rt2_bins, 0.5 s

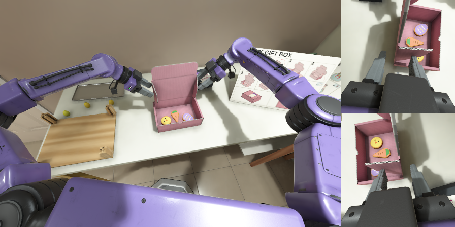R 612 -71 174, -19 65 -74, 95 31 3, 50. L 536 162 174, 23 -63 -74, -95 -31 -3, 50. Base. Head 7 56. Camera 120 8 617, 55 7 -83, 12 -99 0

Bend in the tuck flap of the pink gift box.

0 91 100 101 98 121 127 38 128 130 170 176 123 135 120 128 128 128 128 128
